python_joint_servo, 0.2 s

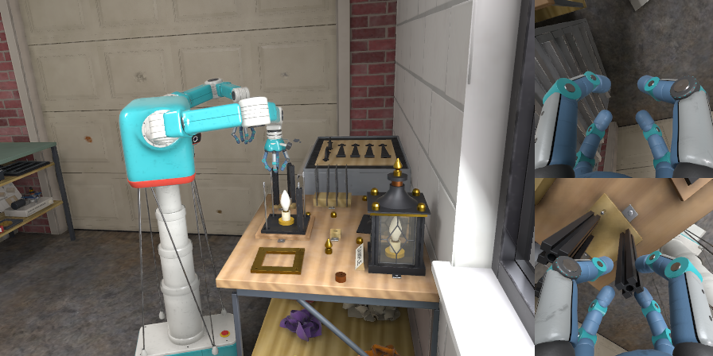R joints 92 42 -86 98 -84 77 91, 448 -109 167, 0 0 -100, -95 31 0, 34, tips 0 -23 123, 24 0 123, 0 25 123, -23 0 123. L joints 83 69 -71 126 -82 87 -96, 361 230 220, 0 1 -100, -99 -16 0, 41, tips 0 27 123, 26 0 123, 0 -27 123, -27 0 123. Torso joints 524. Base. Camera 158 -1732 645, 15 94 -30, 98 -17 -6
right.servo_j([1.599, 0.727, -1.504, 1.712, -1.459, 1.351, 1.594])
right.gripper.move(0.034)
right.move_thumb(0.000, -0.023, 0.123)
right.move_index(0.024, 0.000, 0.123)
right.move_middle(0.000, 0.025, 0.123)
right.move_ring(-0.023, 0.000, 0.123)
left.servo_j([1.445, 1.197, -1.240, 2.204, -1.429, 1.517, -1.672])
left.gripper.move(0.041)
left.move_thumb(0.000, 0.027, 0.123)
left.move_index(0.026, 0.000, 0.123)
left.move_middle(0.000, -0.027, 0.123)
left.move_ring(-0.027, 0.000, 0.123)
torso.move(0.524)
base.move(0.000, 0.000, 0.000)

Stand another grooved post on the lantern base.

right.servo_j([1.624, 0.737, -1.485, 1.708, -1.428, 1.378, 1.602])
right.move_middle(0.000, 0.024, 0.123)
